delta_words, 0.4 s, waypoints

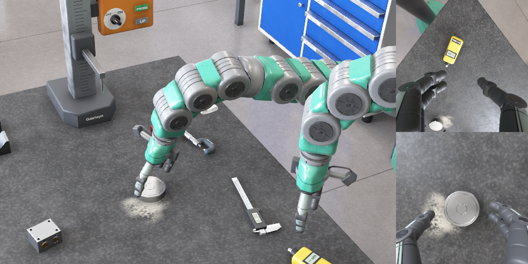R -78 1066 1226, -21 97 12, 49 0 87, 101, tips 0 -60 145, 12 59 147, -12 58 147. L 252 914 954, 0 100 -1, -36 -1 -93, 56, tips 0 37 146, 12 -36 147, -12 -36 147. Camera 1115, 2 60 80, 100 -4 0

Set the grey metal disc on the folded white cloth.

R left 3 down 30 open 1t500500500i500500500m500500500 L right 0 close 1t500500500i500499500m500500500
